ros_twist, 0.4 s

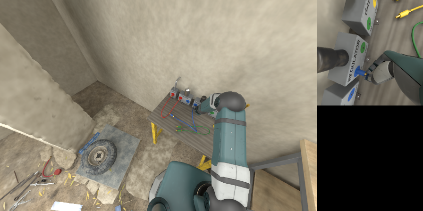R 694 174 53, 68 58 -45, -7 -56 -83, 0, tips 14 38 124, 17 55 126, 7 45 63. Base. Camera 8 206 856, 55 28 -79, 45 -89 0

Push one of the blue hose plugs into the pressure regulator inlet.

twist: {linear: {x: -0.021, y: -0.014, z: 0.013}, angular: {x: 0.00, y: 0.00, z: 0.00}}
gripper: {position: 0.000}
thumb: {thumb_x: -0.007, thumb_y: -0.062, thumb_z: 0.023}
index: {index_x: -0.012, index_y: 0.064, index_z: 0.025}
middle: {middle_x: 0.000, middle_y: 0.000, middle_z: 0.010}
cmd_vel: {linear: {x: 0.000, y: 0.000}, angular: {z: -0.002}}
